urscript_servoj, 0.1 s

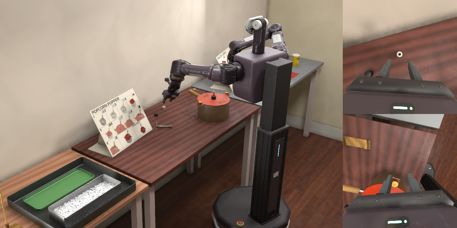R joints 118 43 -124 115 -69 12 38, 438 -193 965, 0 0 -100, -87 -49 0, 42. L joints 91 31 -122 74 -32 -12 -54, 692 189 858, 56 -8 -83, -15 -99 -1, 46. Torso joints 748. Base. Camera -1632 1949 2146, 71 -55 -43, -61 -79 0
servoj([2.0516, 0.7557, -2.1627, 2.0034, -1.1986, 0.2071, 0.6709]) # right
rq_move(157) # right
servoj([1.5796, 0.5399, -2.1345, 1.2841, -0.5531, -0.2075, -0.9504]) # left
rq_move(148) # left
set_torso([0.748])
set_base([0.000, 0.000, 0.0000])

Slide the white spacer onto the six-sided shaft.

servoj([1.5687, 0.5387, -2.1324, 1.2713, -0.5333, -0.2122, -0.9514]) # left
set_base([0.000, 0.000, 0.0004])
